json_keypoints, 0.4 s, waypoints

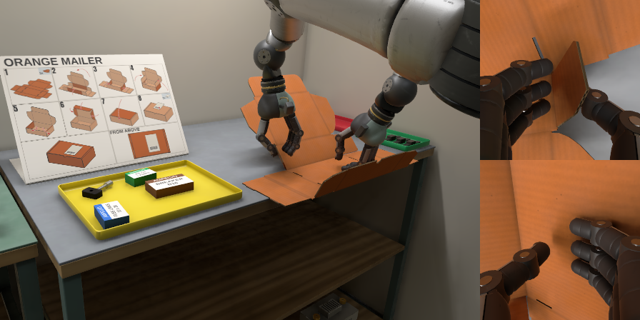R 606 -89 27, 45 16 -88, -83 -30 -48, 20, tips 0 -19 145, 23 18 147, 0 18 146, -23 18 147. L 647 93 64, -13 -16 -98, 24 95 -18, 18, tips 0 20 144, 23 -16 146, 0 -16 146, -23 -16 146. Base. Camera -157 633 367, 83 -44 -33, -45 -89 5
{"right": {"points": [552.4, -108.5, 132.1, 622.6, -83.3, 36.0, 589.7, -95.2, 17.1], "thumb": [0.0, -19.2, 144.6], "index": [23.0, 18.1, 146.5], "middle": [0.0, 18.3, 146.5], "ring": [-23.0, 17.8, 146.6]}, "left": {"points": [662.5, 111.5, 181.9, 651.7, 111.1, 60.9, 642.7, 74.4, 67.9], "thumb": [0.0, 20.0, 144.3], "index": [23.0, -15.7, 145.8], "middle": [0.0, -16.1, 145.8], "ring": [-23.0, -16.1, 146.2]}, "base": [0.0, 0.0, 0.000]}

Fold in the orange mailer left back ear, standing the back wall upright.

{"right": {"points": [551.7, -110.1, 123.5, 624.5, -83.7, 28.9, 585.3, -98.0, 6.6], "thumb": [0.0, -19.5, 144.7], "index": [23.0, 27.4, 149.5], "middle": [0.0, 24.8, 149.2], "ring": [-23.0, 25.6, 149.1]}, "left": {"points": [659.5, 71.0, 186.0, 645.9, 78.8, 66.6, 649.7, 59.2, 66.6], "thumb": [0.0, -0.9, 135.7], "index": [23.0, -5.1, 142.1], "middle": [0.0, -5.5, 142.1], "ring": [-23.0, -5.0, 142.5]}, "base": [0.1, 0.0, 0.000]}
